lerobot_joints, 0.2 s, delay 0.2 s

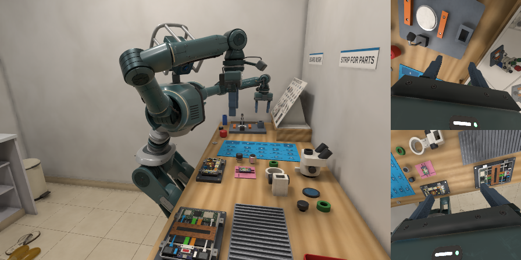R joints -2 125 28 106 -48 100 -150, 336 -343 332, 0 0 -100, 0 -100 0, 110. L joints 93 68 -81 83 -90 105 -64, 460 456 151, -5 1 -100, 98 18 -5, 63. Torso joints 264. Base. Camera 393 -1082 484, -24 93 -29, 97 24 -5
{"right_j1.pos": -2.2, "right_j2.pos": 125.4, "right_j3.pos": 28.0, "right_j4.pos": 106.3, "right_j5.pos": -48.4, "right_j6.pos": 99.9, "right_j7.pos": -150.1, "right_grip.pos": 100, "left_j1.pos": 92.8, "left_j2.pos": 68.5, "left_j3.pos": -80.9, "left_j4.pos": 83.5, "left_j5.pos": -90.2, "left_j6.pos": 104.8, "left_j7.pos": -64.5, "left_grip.pos": 57, "t1.pos": 263.9, "forward.pos": 0.0, "left.pos": 0.0, "turn_left.pos": 0.0}

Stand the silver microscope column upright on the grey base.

{"right_j1.pos": -2.2, "right_j2.pos": 125.4, "right_j3.pos": 28.0, "right_j4.pos": 106.3, "right_j5.pos": -48.4, "right_j6.pos": 99.9, "right_j7.pos": -150.1, "right_grip.pos": 100, "left_j1.pos": 91.6, "left_j2.pos": 70.0, "left_j3.pos": -82.3, "left_j4.pos": 77.4, "left_j5.pos": -92.3, "left_j6.pos": 108.2, "left_j7.pos": -56.7, "left_grip.pos": 81, "t1.pos": 263.9, "forward.pos": -0.1, "left.pos": 0.0, "turn_left.pos": 0.0}
